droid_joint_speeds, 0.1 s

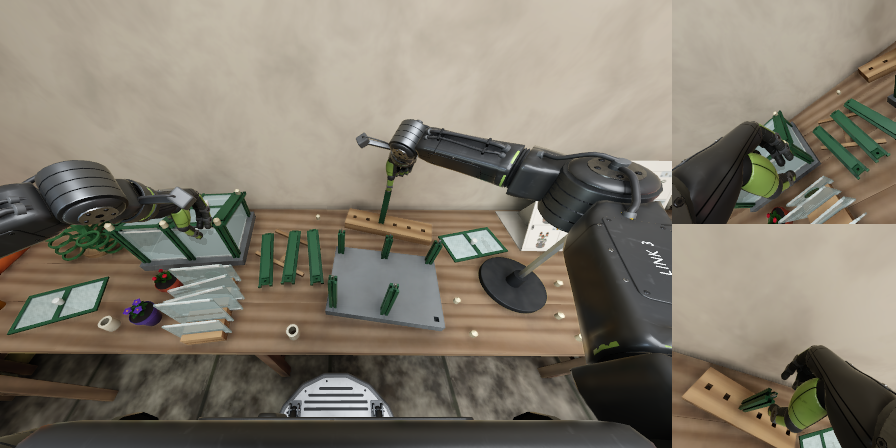R joints 91 28 -98 74 58 -68 71, 653 -167 212, 0 0 -100, 96 -27 0, 25, tips 15 19 124, 15 74 125, 6 44 75, -10 40 66, -22 39 60. L joints 102 80 -98 131 64 -69 56, 421 302 265, 0 0 -100, -100 0 0, 12, tips 15 -33 124, 24 -61 125, 6 -60 125, -10 -40 66, -21 -39 59. Torso joints 442. Base. Head 0 49. Camera 101 1 648, 66 0 -75, 0 -100 0

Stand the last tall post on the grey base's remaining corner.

[-0.16, -0.03, -0.03, -0.04, -0.14, 0.11, 0.10, 0.74, 0.000, 0.000, 0.000, 0.000, 0.000, 0.000, 0.000, 0.000, 0.000, 0.000, 0.000, 0.000, 0.000, 0.000, 0.000, 0.00, 0.00, 0.00, 0.00, 0.00, 0.00, 0.00, 0.87, 0.000, 0.000, 0.000, 0.000, 0.000, 0.000, 0.000, 0.000, 0.000, 0.000, 0.000, 0.000, 0.000, 0.000, 0.000, 0.001, 0.000, 0.000, 0.00, 0.00, 0.00]
